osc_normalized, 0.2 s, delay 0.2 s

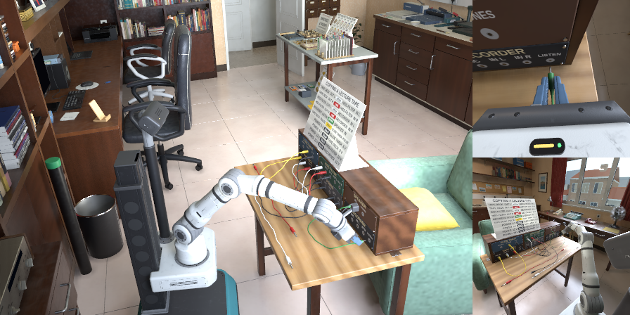R 733 -322 801, 63 11 -77, 17 -99 0, 10. Camera 257 -1567 1862, 3 88 -47, 100 -7 -7

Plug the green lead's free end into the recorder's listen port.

[0.035, 0.005, -0.005, -0.005, 0.005, -0.001, 1.00]
